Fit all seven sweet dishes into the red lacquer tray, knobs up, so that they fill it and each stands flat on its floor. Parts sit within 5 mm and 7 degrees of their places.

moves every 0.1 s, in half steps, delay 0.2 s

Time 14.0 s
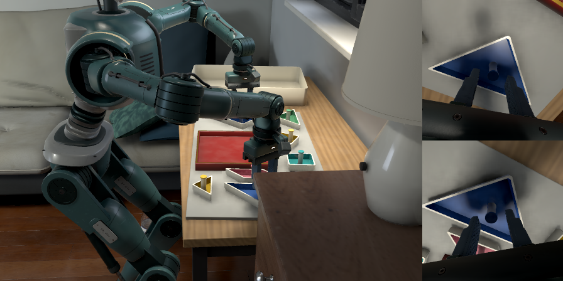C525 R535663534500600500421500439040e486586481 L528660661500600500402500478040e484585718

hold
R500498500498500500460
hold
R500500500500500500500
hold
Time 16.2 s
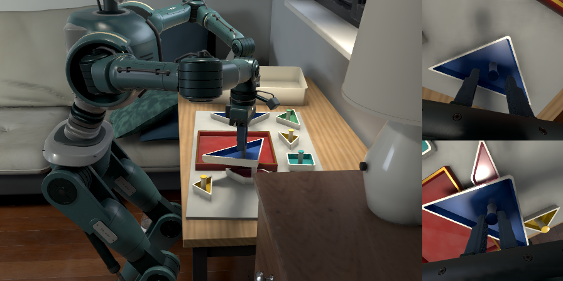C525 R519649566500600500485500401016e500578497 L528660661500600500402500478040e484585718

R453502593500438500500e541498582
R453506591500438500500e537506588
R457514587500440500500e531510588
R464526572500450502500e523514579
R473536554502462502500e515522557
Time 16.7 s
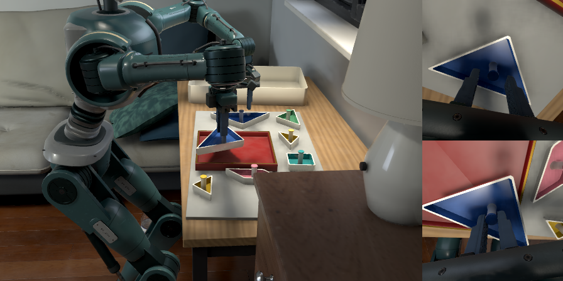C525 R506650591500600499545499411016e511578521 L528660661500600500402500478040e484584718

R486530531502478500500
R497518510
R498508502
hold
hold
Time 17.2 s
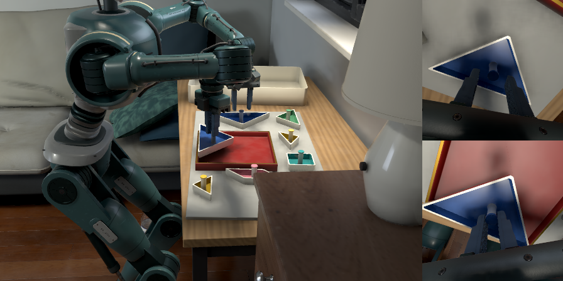C525 R501657601500600500565500424016e513582530 L528660661500600500402500478040e484584718

hold
R502498496 L500502498
R504498494 L500506498
R504500492 L502510498
R504500492 L502512498
R504502494 L500512496
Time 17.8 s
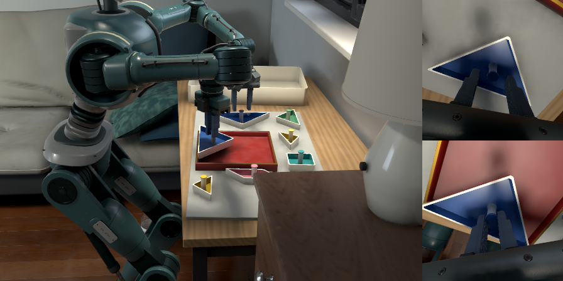C525 R501657600500600500565500424016e513582529 L527660661500600500402500478040e484585718

R502506496 L500510498
R500508498 L500510500
R500508500 L500512500
R500510500 L500512500
R498510500 L500510500
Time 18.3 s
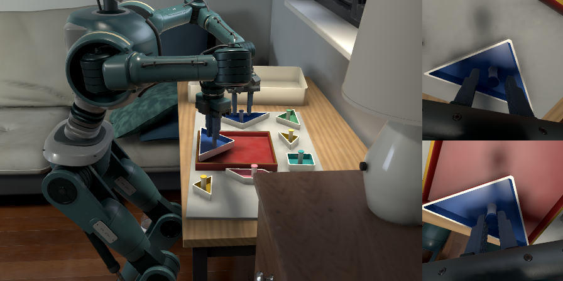C525 R502659599500600500565500424016e513583528 L528664660500600500402500478040e485586718

R496508500 L500506500500500500460
R496508500 L500504500
R496508498
R498510500 L500500500
R500508500
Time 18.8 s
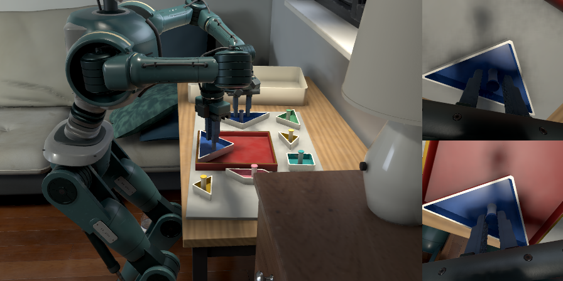C525 R501662599500600500564500424016e513584528 L528666660500600500402500478023e486587717

R500498500 L500500500
hold
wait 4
R500500500500500500524
hold
R500498500
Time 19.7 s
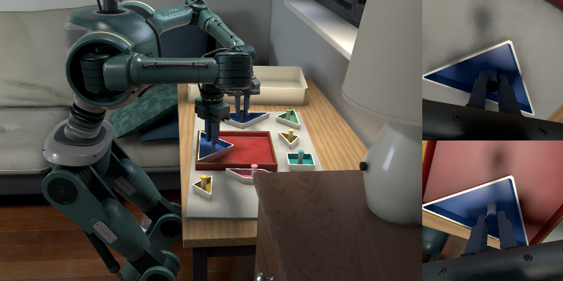C525 R501662599500600500564500424018e513585528 L528666660500600500402500478017e486587717

hold
R500496500 L500498500
R500486500 L500488500
R500474500 L500470498
R500466498 L497446484
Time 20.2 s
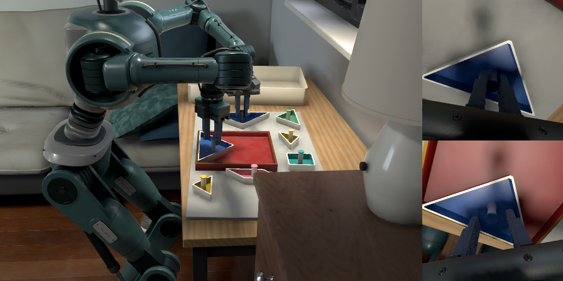C525 R501661599500600500564500424040e513584528 L528665660500600500402500478017e486587717

R502464494500502500500 L494432464
R517476475500504500500 L488448435500502500500
R531492452500506500500 L483472409500504500500e553480453
R546500431500510500500 L482490397e563484440
R555500417500512500500 L480496395500504500500e564488430
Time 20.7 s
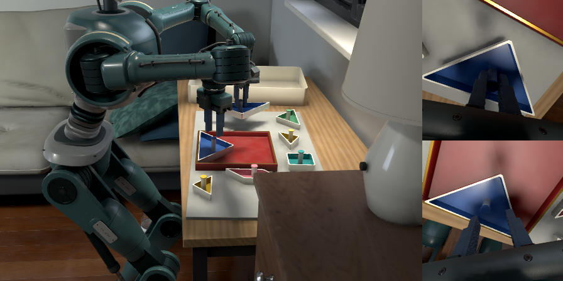C525 R505654594500600500562500422040e511580521 L525653647500600500402500479017e492581712

R561500408498514500500 L480500395e562494424
R561500408498514500500 L480502397498502500500e557500416
R561502408500512500500 L485512415498502500500e544504429
R559502412500512500500 L488522437
R548506425498510500500 L492522464
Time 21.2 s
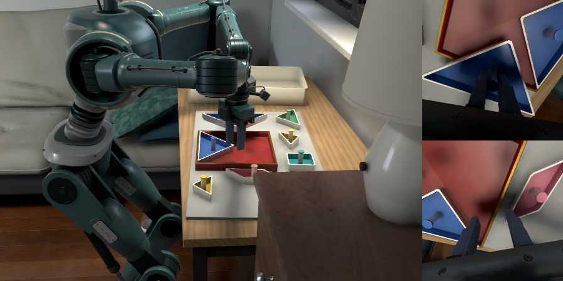C525 R519654572500600500553500415040e504580503 L521653621500600500402500481017e506580695

R537512444498508500500 L499514488
R522516469 L500508500
R507514490
hold
R500502500
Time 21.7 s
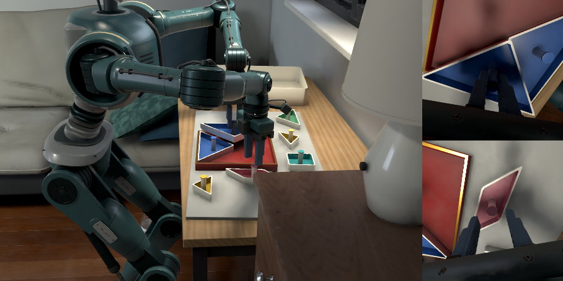C525 R529657557499600500547500412040e497583492 L519657615500600500402500482017e510582687

hold
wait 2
R498504500 L504502502
R498508500 L506506504
R498510500 L504508504
R498510502 L502508502
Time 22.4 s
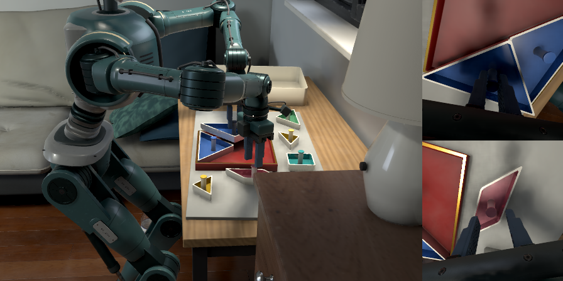C525 R529658557500600500547500412040e497583492 L520658615500600500402500482017e510583687

R498512502 L500508502
R500512500 L500508500
R500512500 L500510500
R500510500 L498510500
R500510500 L496508502
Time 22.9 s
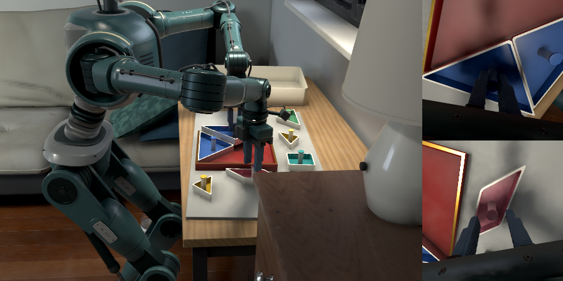C525 R529661557500600500547500412040e498585492 L520661615500600500402500482017e510584687

R500512500 L496506502
R500510500500500500460 L498506502
L498508500
L498508500
R500500500 L500508500
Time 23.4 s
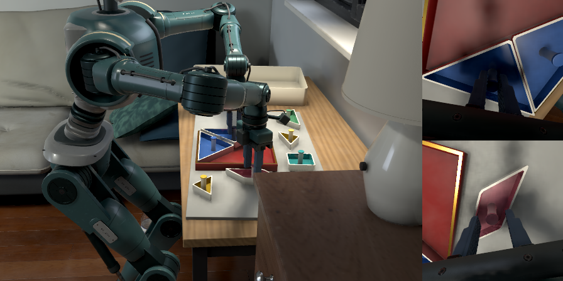C525 R529664557500600500547500412030e498586493 L520663616500600500402500482017e510586687

L500508500
hold
hold
L500500502500502500524
hold
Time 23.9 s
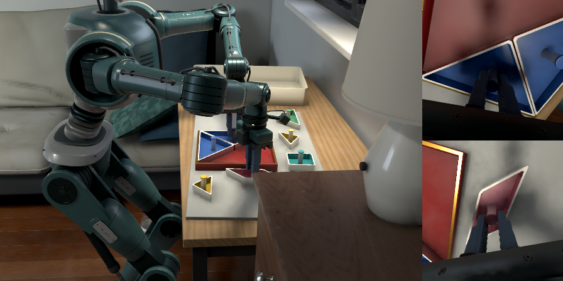C525 R529664557500600500547500412016e498586493 L520664616500600500402500482017e510587687

L500500500
L500498500
L500488500
R500498500 L500476500
R500488500 L500462500
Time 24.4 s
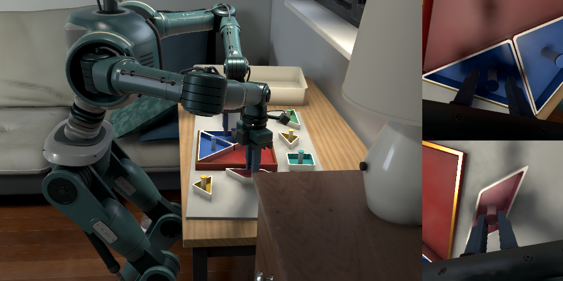C525 R529664557500600500547500412016e498586493 L520664616500600500402500482041e510586687

R500474502500502500500 L502456504
R500450508500506500500e498472500 L517470515
R503436518500516500500e502466508 L534490530500502500500
R509446548500540500500e520474531 L553498549
R514468573500562500500e538480560 L568500564500504500500
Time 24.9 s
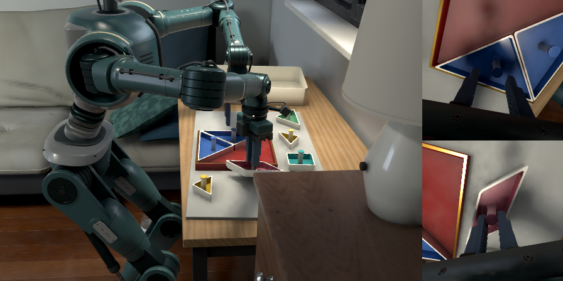C525 R529654559500600500542500409016e498581493 L523656619500600500401500483041e508582691

R519486593500578498500 L574502570500504500500
R520496601502586498500 L576502572500504500500e483498525
R518500603502588498500 L576500570500504500500
R520500603502588498500 L576500570500504498500
R520500603502588498500 L574502570500504500500
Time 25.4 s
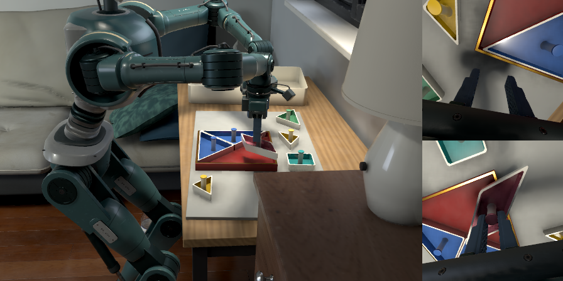C525 R534650583500600499471499404016e509578515 L543656638500600499401500486041e503583699

R518504599502586498500e518498595 L576500570502504500500
R515514579502570498500 L574500570502504498500
R511522557500552498500 L572502568500504498500
R508522530500528500500 L559508555500504500500
R503514510502510500500 L544514539
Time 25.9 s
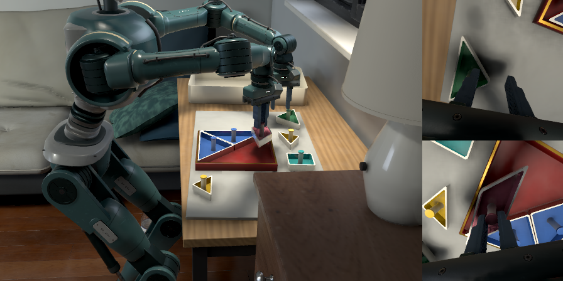C525 R538653607500600499416499445016e514580538 L564656657500600499400500490041e503586699

R500508500 L525514521
L508512508
hold
hold
L500500498
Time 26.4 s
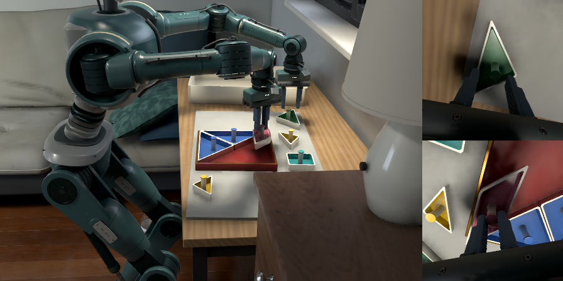C525 R538655608500600500414500449016e514582540 L570659663499600500400499491041e505588697

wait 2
R500504500
R498508500
R498510500500502502500
R498510500
R500510500500500500500
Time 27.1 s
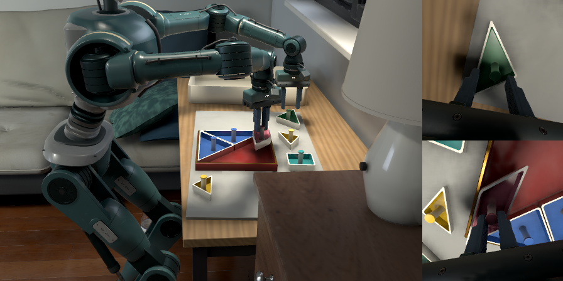C525 R538656608500600500414500449016e514582540 L570659663500600500400500491041e505588697

R500510500
R500510502
R500510502
R500508502
R502508502
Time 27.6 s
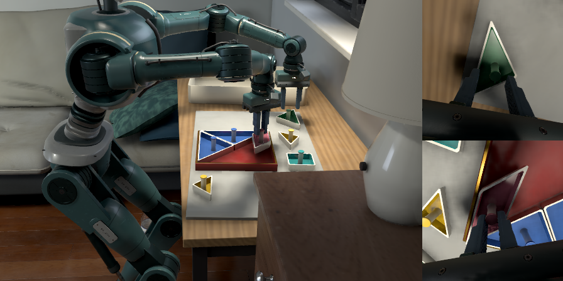C525 R538659609499600500414499450016e514584540 L570659663500600500400500491041e505588697

R502508502
R502508502
R500510502
R500510500
R500506500
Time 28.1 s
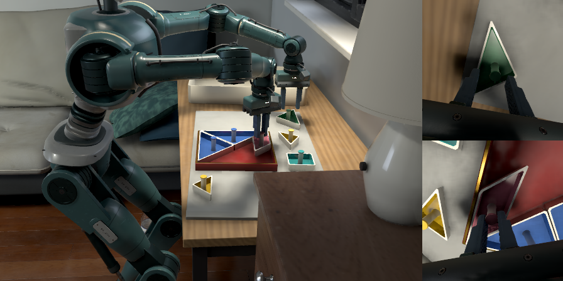C525 R538662609499600500414499450016e514586541 L570659663500600500400500491041e505588697

hold
hold
R500504500500500500524
R500502500
hold
R500496500
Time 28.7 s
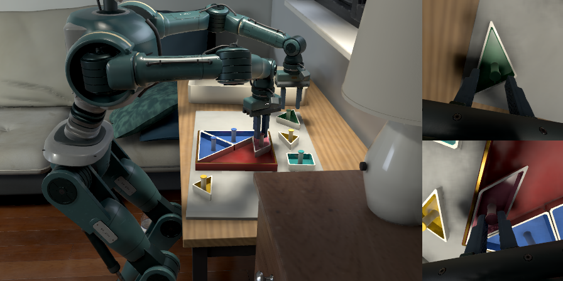C525 R538663609499600500414499449024e514586541 L570659663500600500400500491041e505588697

R500486500
R502472498
R515462485
R532458468500498500500
R553472447500496500500
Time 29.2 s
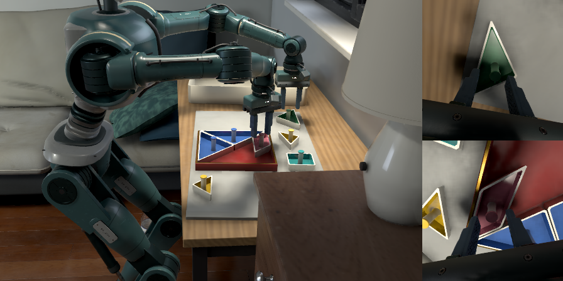C525 R539658609499600500414499449040e514583540 L570659663500600500400500491041e505588697

R568490430500496498500
R577498419500496498500
R577500419498496500500
R566506432498496500500
R551512449
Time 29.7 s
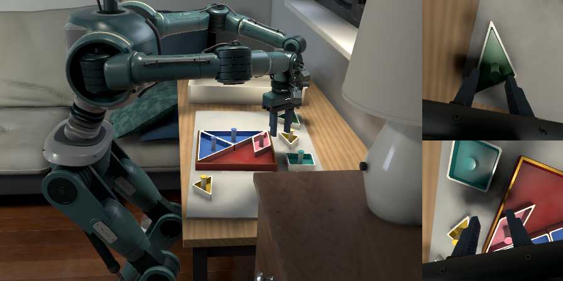C525 R556653591500600500416500446040e514584531 L570659663500600500400500491041e505588697

R530514470
R511514489
R502510498
hold
hold
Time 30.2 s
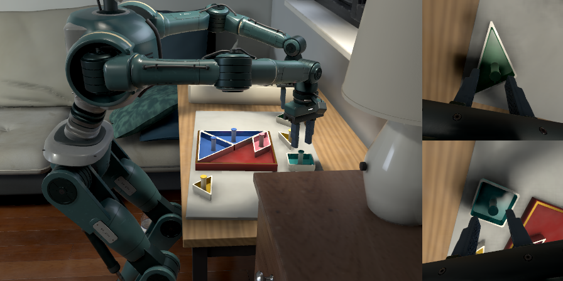C525 R566657582500600500416500445040e514587530 L570659663500600500400500491041e505588697

hold
R498510500
R496522502
R496528500500498500500
R498526500
R498520500
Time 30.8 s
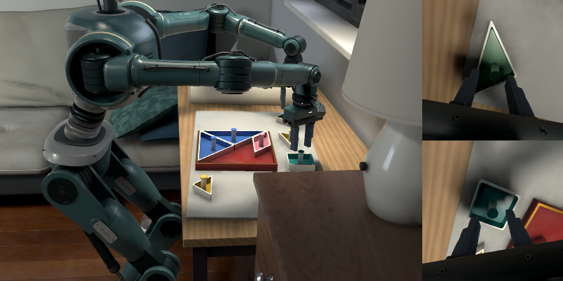C525 R565660582500600500416500445040e514589530 L570659663500600500400500491041e505588697

R500514502
hold
R500502500
R500500500500500500460
hold
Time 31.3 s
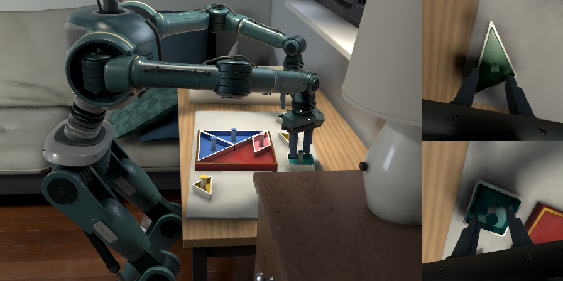C525 R565664582500600500417500445040e514590530 L570659663500600500400500491041e505588697

hold
hold
hold
hold
hold
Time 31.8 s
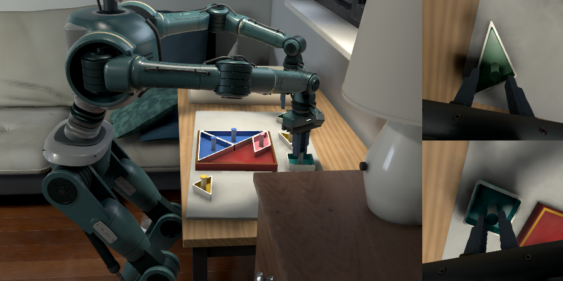C525 R565664582500600500417500445017e514590530 L570659663500600500400500491041e505588697

hold
R500486500
R496468500
R480444501500492500500
R460434504500480500500
R432450508500466500500e490458461
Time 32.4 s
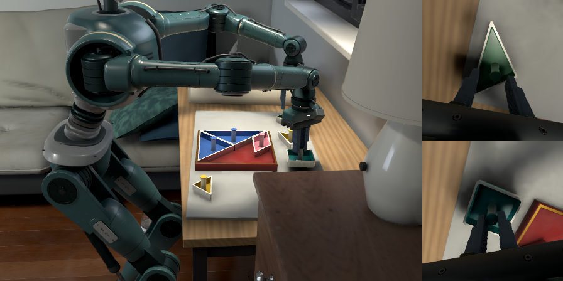C525 R563657582500600500418500443016e513586528 L570659663500600500400500491041e505588697

R409474511500454502500e488466459
R395492512500448502500
R392498510500446502500
R392500510500446502500
R397504512498448502500
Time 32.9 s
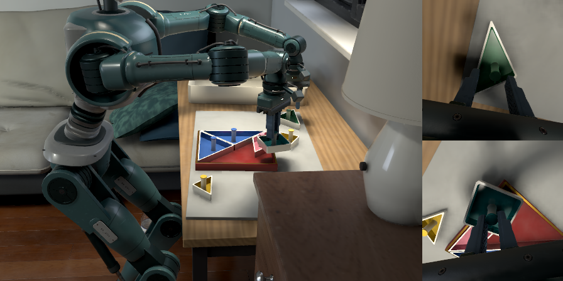C525 R539650585501600500449500414016e510578517 L570659663500600500400500491041e505588697

R411512511498456502500
R432520508500466502500
R460522504500480500500
R486518503500492500500
R498510502
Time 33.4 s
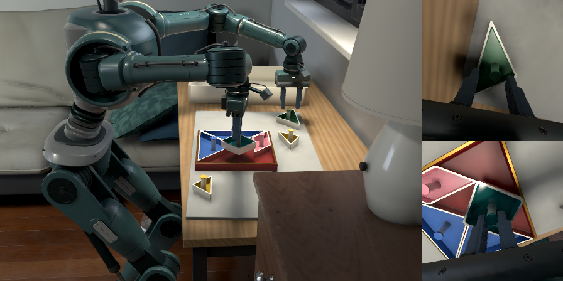C525 R518653587501600500483500401016e509579515 L570659663500600500400500491041e505588697

R500504500
hold
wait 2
R502502500 L498504498
R504506498500502500500e500496502 L496508498
R502510498 L496510498
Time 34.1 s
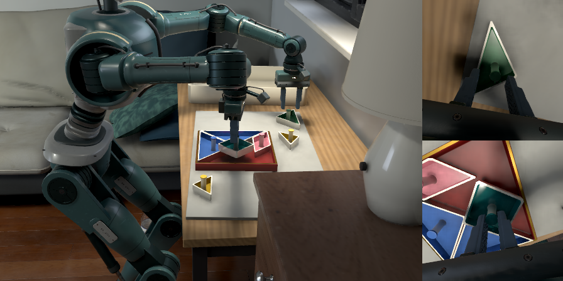C525 R517655587500600500484500401016e510580515 L570659663500600500400500491041e505589697

R500510500 L498510498
R500512500 L498510498
R500510500 L498510500
R500508500 L500510500
R500508500 L500510500
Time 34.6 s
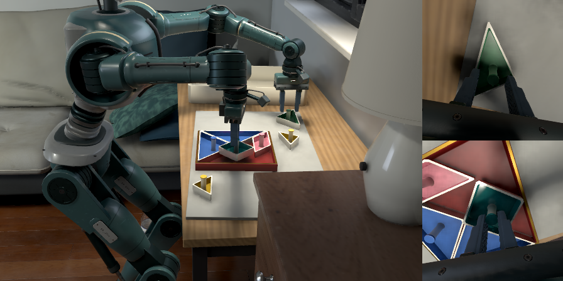C525 R518658587500600500483500401016e510581515 L569662662500600500400500491041e505590697

R498510502 L500510500
R498510502 L500510500e502498498
R498508500 L500510500
R498508500 L500508500500500500460
R498510500 L500506500
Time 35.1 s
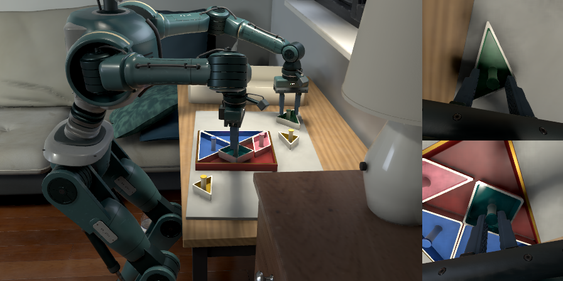C525 R517661587500600500483500401016e510582516 L569665662500600500400500491041e505590697

R500510500
hold
hold
hold
hold
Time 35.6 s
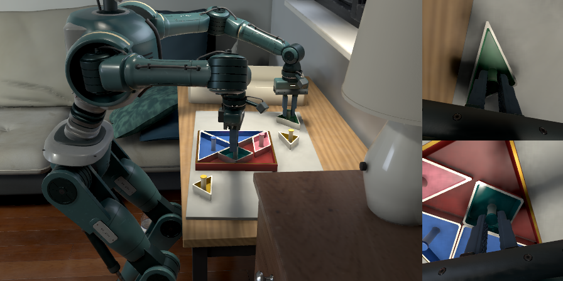C525 R517662587500600500483500401016e510583516 L569666662500600500400500491017e505591697

hold
R500504500498500500524 L500488500
R500502500 L500470498500498500500
R500500500500500500500 L495444484500488500500
R500496500 L488426465500472500500
R500488500 L476434437500448500500e503458490
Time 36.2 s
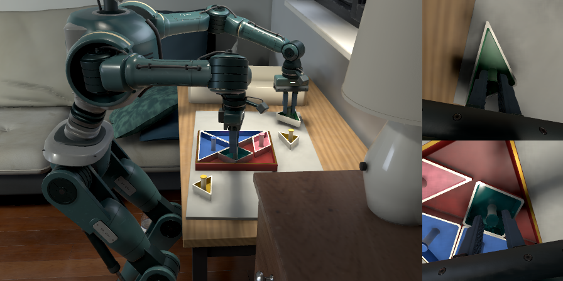C525 R517662587500600500483500401038e510583516 L569659661500600500401500487017e505588697

R500476500 L469454414500430500500
R498462496 L464476404500420502500
R495456490500498500500 L464492400500416502500
R484470467500492500500 L464500400500416500500
R471490442500488502500 L464500400500416500500e521486451
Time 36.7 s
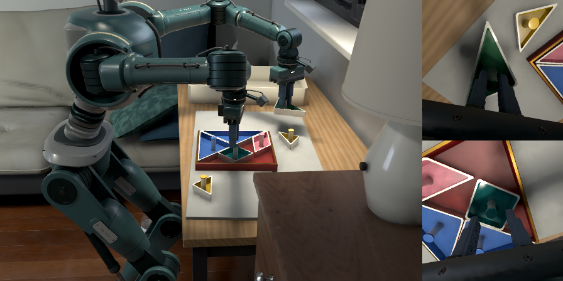C525 R517655586501600500484500401040e509579514 L560649639500600500428500430017e508581691

R461500420500484502500 L464500400498416500500e521482445
R455500409500482500500 L464500400498416500500
R452500405500482500500 L464500402500416500500
R452500405500480500500e427498412 L462500400500414502500
R452502405498480502500 L464500402498416502500
